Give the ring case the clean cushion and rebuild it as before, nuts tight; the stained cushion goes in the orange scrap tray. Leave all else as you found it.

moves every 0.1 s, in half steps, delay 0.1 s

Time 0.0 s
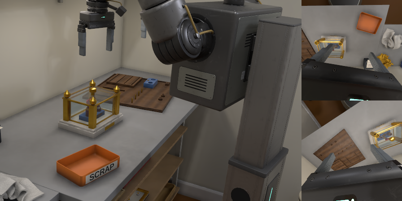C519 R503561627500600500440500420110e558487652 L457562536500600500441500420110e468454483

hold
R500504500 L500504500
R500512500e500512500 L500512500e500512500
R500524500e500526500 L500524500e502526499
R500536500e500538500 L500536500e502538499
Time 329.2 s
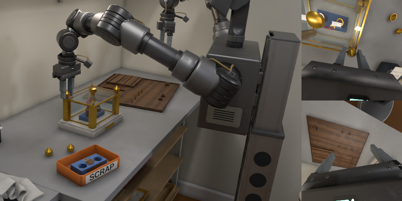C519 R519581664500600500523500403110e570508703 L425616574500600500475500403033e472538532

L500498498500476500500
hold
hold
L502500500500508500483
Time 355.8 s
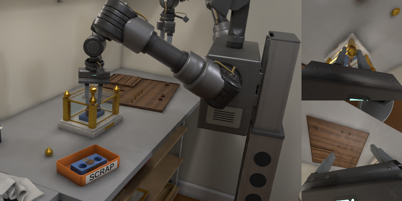C519 R519581664500600500523500403110e570509703 L453616561500600500404500472032e475530505

L500498500500392500500
L500500500500398500500
L500500500500436500500
L500500500500476500500
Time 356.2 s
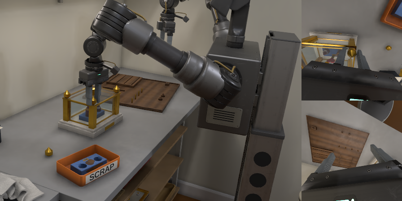C519 R519581664500600500523500403110e570508703 L452616560500600500450500414032e474531505

hold
hold
L500500500500508500487
L500500500500520500500e504492501
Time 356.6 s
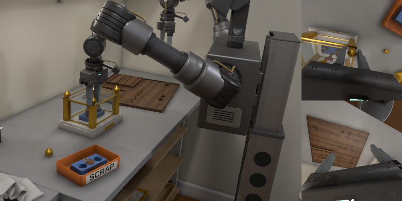C519 R519581664500600500523500403110e570508703 L452616561500600500452500412032e474532505

L500500498500556500500
L500500500500590500500
L500500500500606500500e510482503
L500500500500610500500
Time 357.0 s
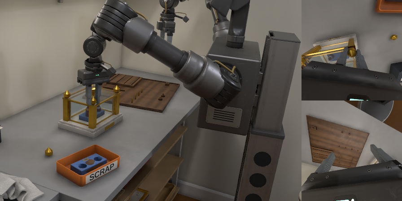C519 R519581664500600500523500403110e570508703 L452616560500600500417500444025e475530505

L500500500500610500493
L500500500500610500500e509484507
L500500500500610500500
L500500500498610500500
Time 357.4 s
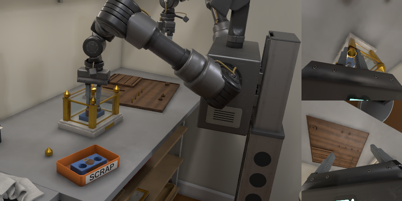C519 R519581664500600500523500403110e570508703 L452616561500600500405500532025e477525506

L500500500498610500504e511480511
L500500500500608500500
L500500500500610500500e502498500
L500500500500610500500
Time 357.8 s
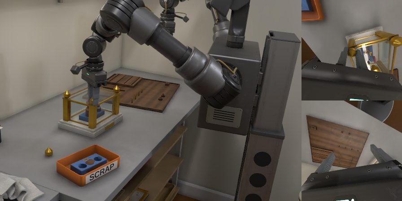C519 R519581664500600500523500403110e570508703 L453616560500600500450500587025e479523508

L500500500500610500500e500500498
L500500500500610500500
L498500500500610500500
L498500500500610500500e497504496
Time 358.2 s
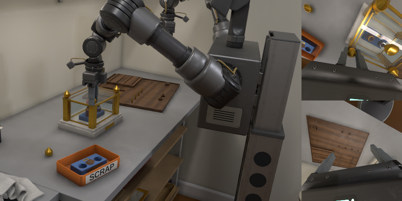C519 R519581664500600500523500403110e570508703 L453616560500600500529500596025e479523508

L498500500500608500500
L500500500500610500500e502500498
L500500500500610500500e497504496
L500500500500610500500
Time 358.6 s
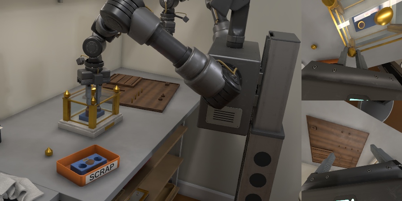C519 R519581664500600500523500403110e570509703 L452616560500600500590500544025e479523508

L500500500500610500500e500500498
L500500500500610500500
L500500500500610500500
L500500502500610500500e497504496
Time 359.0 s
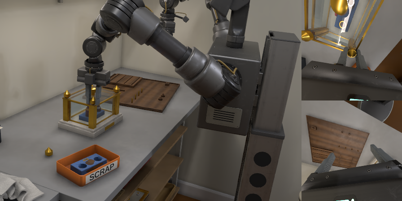C519 R519581664500600500523500403110e570509703 L452616560500600500589500455025e479522508

L500500500500610500500
L500500500502602500500
L500500500500564500500
L500500500500524500500
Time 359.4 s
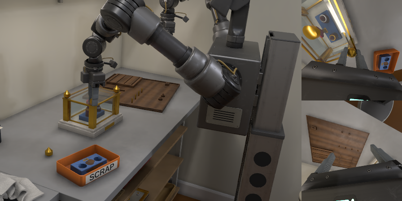C519 R519581664500600500523500403110e570509703 L452616560500600500543500410025e479522508

hold
hold
L500500500500492500510
L500500500500480500508
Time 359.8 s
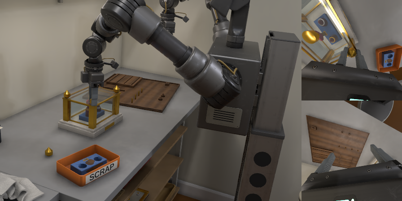C519 R519581664500600500523500403110e570509703 L452616560500600500540500408025e480522508

L500500500500446500500
L500500500500410500500
L500500500500392500500
L500500500500390500500
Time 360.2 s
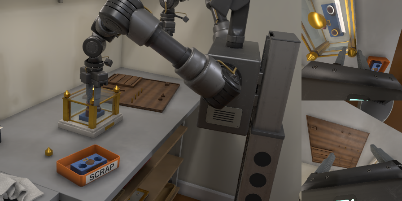C519 R519581664500600500523500403110e570509703 L452616560500600500578500437033e478524507

L500500500500390500500
L502500500500390500500e493512493
L500498500500390500500
L500500500500390500500
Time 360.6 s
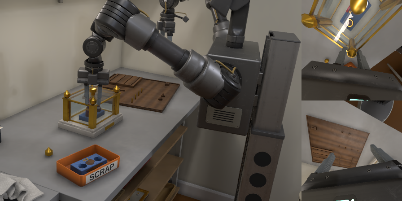C519 R519581664500600500523500403110e570509703 L452616560500600500599500515033e476527506

L500500500500392500500
L500500500500392500500e496508497
L500500500500392500500e504494501
L502500500500392500500
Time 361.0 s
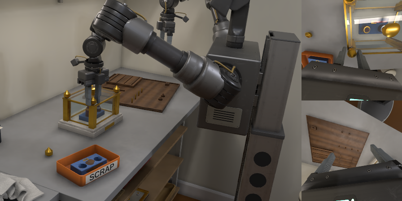C519 R519581664500600500523500403110e570509703 L452616560500600500548500588033e475530505

L502500500500390500500e498504498
L500500500500390500500e502494502
L500500500500390500500
L500500500500390500500e498502500
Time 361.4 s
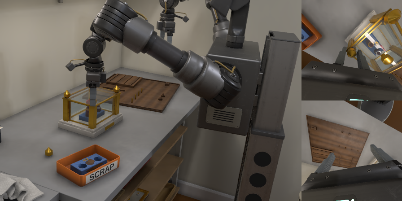C519 R519581664500600500523500403110e570509703 L452616560500600500469500595033e475530505

L500500500500390500500e504494501
L500498500500392500500
L502500500500390500500e498504498
L500500500500390500500e502494502
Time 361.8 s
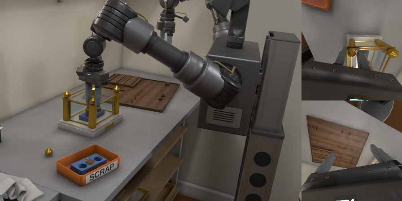C519 R519581664500600500523500403110e570509703 L452616561500600500414500551033e475530505

L500500500500392500500
L500500500500390500500e498504498
L500500500502390500500e502496500
L500500500502392500500
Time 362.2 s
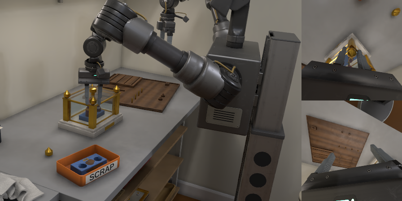C519 R519581664500600500523500403110e570509703 L452616560500600500404500472033e474530505

L500500500500390500500e496508499
L500500498500398498500
L500498500500436500500
L500500500500476500500
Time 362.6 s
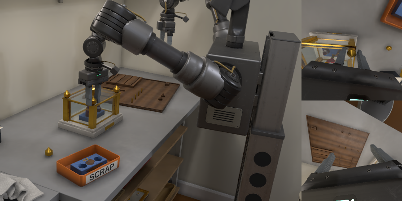C519 R519581664500600500523500403110e570509703 L452616560500600500452500412033e474532504

hold
hold
L500500500500508500487
L500500500500520500500
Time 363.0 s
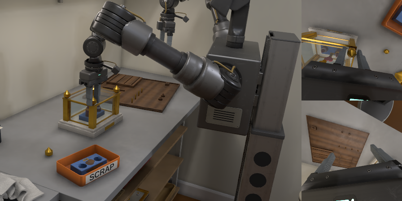C519 R519581664500600500523500403110e570509703 L452616560500600500453500412033e474532504

L500500500500554500500e506488501
L500500500500590500500
L500498500500608500500
L500498500500610500495e511482505
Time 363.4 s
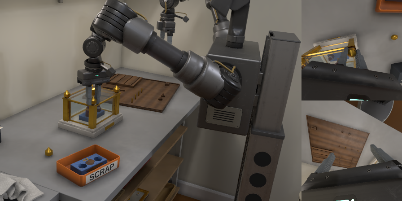C519 R519581664500600500523500403110e570508703 L452616561500600500412500453023e475530505

L500498498500608500500
L500498498500610500500
L500498498500610502500e511482505
L500498498500610502500
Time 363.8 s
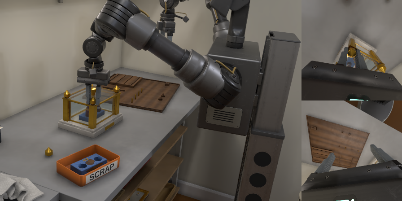C519 R519581664500600500523500403110e570509703 L452616561500600500405500532023e477526506

L500498498500610500500
L500498498500610500500e511480509
L498498500500610502500e507488505
L498498500500610502500
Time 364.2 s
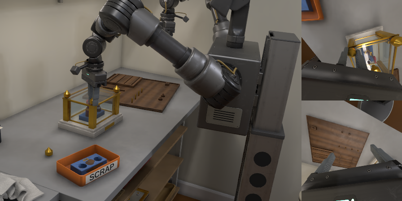C519 R519581664500600500523500403110e570509703 L453616560501600500450500586023e478523507

L498498500500610500500
L498498500500610502500e497504496
L498498500500610502500
L498498500500608500500
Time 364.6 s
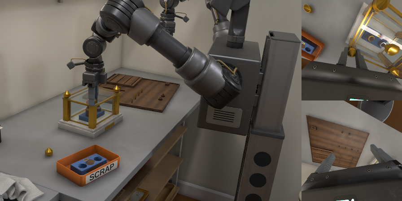C519 R519581664500600500523500403110e570509703 L453616560500600500539500592023e479523508

L498498500500608500500e498502498
L498498500500610500500
L498498500500610500500e500500498
L500498500500608500500
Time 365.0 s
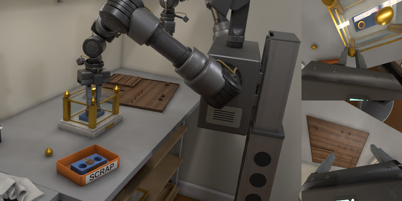C519 R519581664500600500523500403110e570508703 L452616560500600500590500543023e479523508

L500498502500608500500
L500498502500610500500e498504498
L500498502500610500500
L500498502500612500500
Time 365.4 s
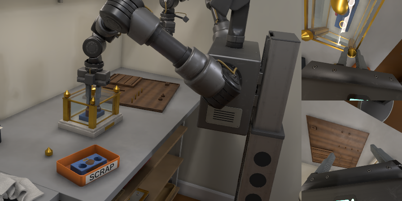C519 R519581664500600500523500403110e570508703 L452616560500600500594500465023e479523508

L500498502500610500500e498502498
L500498502500602500500
L500498502500564500500
L500498500500524500500
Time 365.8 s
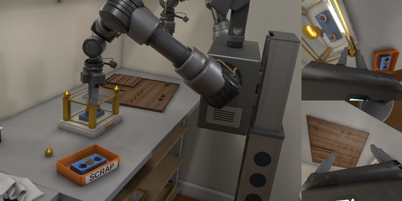C519 R519581664500600500523500403110e570508703 L452616560500600500541500409023e479522508

hold
hold
L502498500500494500510
L502498500500480500500
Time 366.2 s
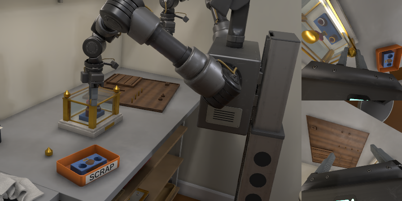C519 R519581664500600500523500403110e570508703 L452616560500600500540500408023e479522508

L500498500500444500500
L500500500500410500500
L500502500500394500500
L500500500500390500500
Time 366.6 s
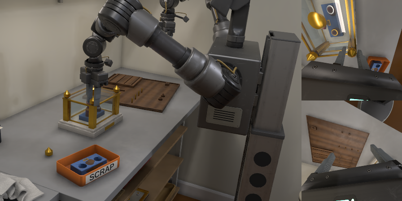C519 R519581664500600500523500403110e570508703 L452616560500600500584500446033e477525507

L502500500500392500500
L502500500500390500500e493514495
L500500500500390500500
L500500500500390500500
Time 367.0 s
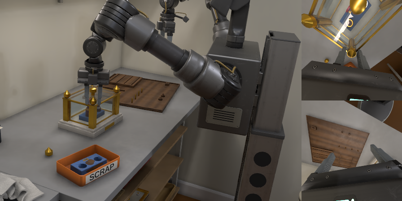C519 R519581664500600500523500403110e570508703 L452616560500600500599500515033e476528506

L500500500500392500500
L500500500500392500500e502496500
L500500500500390500500
L500498500500390500500e500502498
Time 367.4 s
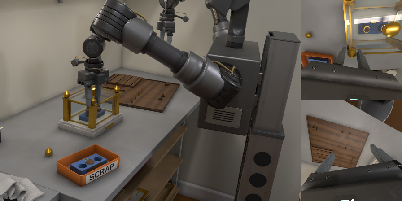C519 R519581664500600500523500403110e570509703 L452616560500600500557500582033e474530505

L500500500500390500500e504494499
L500500500500390500500
L502500500500390500500e498504498
L500500500500390500500e502494502
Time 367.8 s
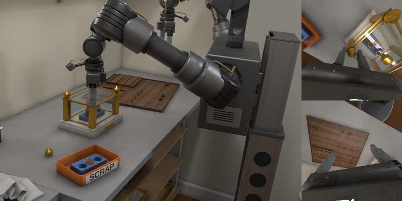C519 R519581664500600500523500403110e570509703 L452616561500600500478500598033e475530505

L500500500500390500500
L500500500500390500500e498504498
L500500498500392500500e504494501
L500498500500390500500
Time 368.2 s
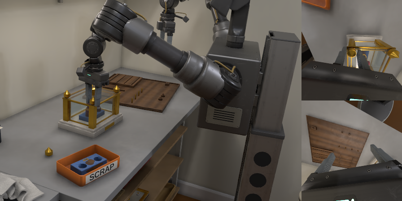C519 R519581664500600500523500403110e570508703 L452616560500600500414500551033e474531505

L502500500500390500500e498506498
L500500500500390500500e502494502
L500500500500390500500e502494502
L500500500500390500500
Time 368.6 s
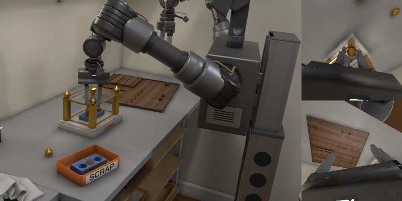C519 R519581664500600500523500403110e570508703 L452616560500600500408500462033e475530505

L500500500502392500500e500504498
L500500500502398500500e504494499
L502498500500436500500
L502500500
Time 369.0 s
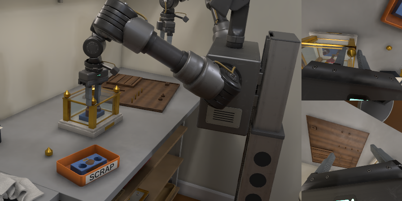C519 R519581664500600500523500403110e570509703 L452616560500600500452500412033e475530505

hold
hold
L500500500500506500483
L500498500500518500500
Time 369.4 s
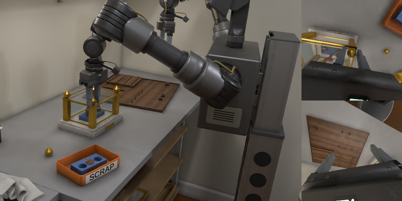C519 R519581664500600500523500403110e570509703 L452616560500600500452500412029e475530505

L500498500500552500500
L500498500500584500500e509484505
L500498500500600500500
L500498500500602500500
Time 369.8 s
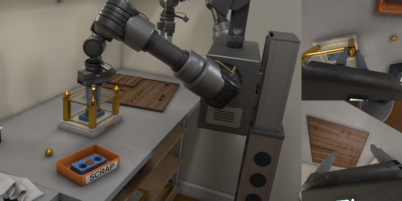C519 R519581664500600500523500403110e570509703 L452616560500600500419500442024e475529505

L500498500500602500490e509482507
L500498500500602500500
L500498500500602500500
L500498500500602500500e511484511
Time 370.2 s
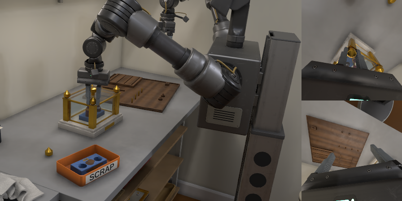C519 R519581664500600500523500403110e570508703 L452617560500600500401500514024e477525506

L500498500500602500500
L500498500498602500500e500498502
L500498500500600502500
L500498500500600500500e500502498
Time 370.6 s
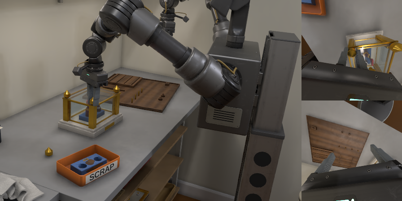C519 R519581664500600500523500403110e570508703 L452617560500600500445500584024e478523507

L500498500500602500500
L500498500500602500500
L500498500500602502500e500500498
L500498500500604502500
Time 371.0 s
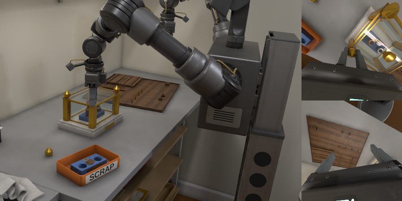C519 R519581664500600500523500403110e570509703 L452617560500600500509500600024e479523508

L500498500500602500500
L500498500500600500500e496506499
L500498500500602500500
L500498500500600500500
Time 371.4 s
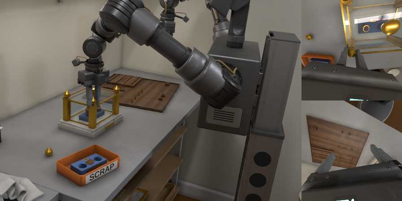C519 R519581664500600500523500403110e570509703 L452617560500600500582500558024e479523508

L500498500500582500500
L500498500500564500500e495508495
L500498500500556500500
L500500500500490500500e503496504
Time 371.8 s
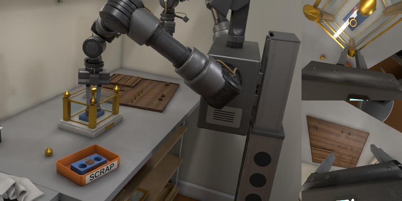C519 R519581664500600500523500403110e570509703 L452617560500600500599500514024e479523508

L500500500500468500500
hold
hold
hold
L500500500500506500500
